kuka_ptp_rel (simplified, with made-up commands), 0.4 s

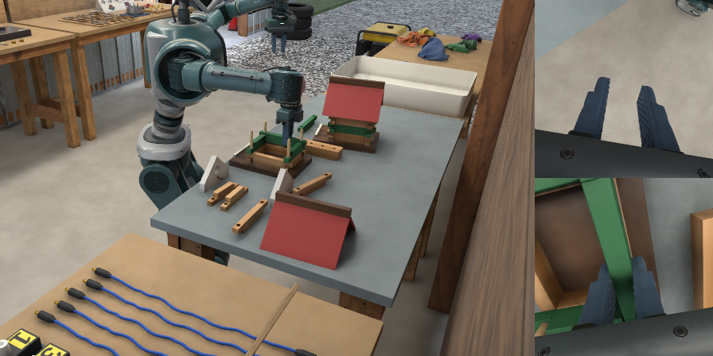R joints 93 31 -105 115 -93 76 114, 371 -81 78, -1 1 -100, 49 87 0, 17. L joints 119 77 -95 113 -75 109 -35, 364 370 282, 0 2 -100, -95 -30 0, 28. Torso joints 431. Base. Camera 200 -1610 736, 6 88 -47, 100 -5 4

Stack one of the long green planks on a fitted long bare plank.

R: PTP_REL {A1 -0.52, A2 0.14, A3 -0.45, A4 0.12, A5 -0.86, A6 -0.44, A7 0.15}
R: GRIP(0.0)
L: PTP_REL {A1 -0.01, A2 -0.05, A3 0.00, A4 -0.04, A5 0.00, A6 0.00, A7 0.01}
